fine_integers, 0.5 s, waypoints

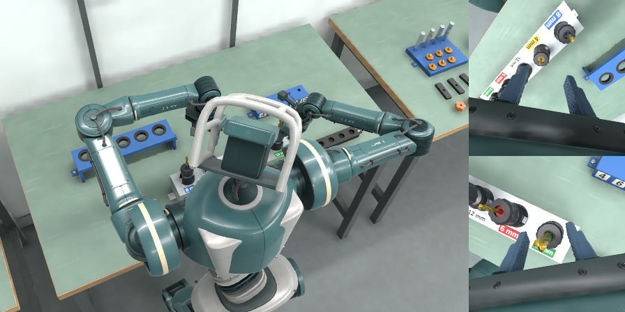R 345 -324 949, 34 27 -90, 61 -79 0, 56. L 344 -60 1063, 0 0 -100, 85 53 0, 54. Base. Camera -484 335 2307, 49 -29 -82, -44 -89 6
34471,-32386,94879,-27692,-9477,-6353,5569,34431,-5953,106337,15185,27501,66,5418,0,0,0

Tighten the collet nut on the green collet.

34429,-32407,92610,-27490,-9398,-6748,5569,34454,-5959,106362,15185,27501,71,5418,2,-9,0
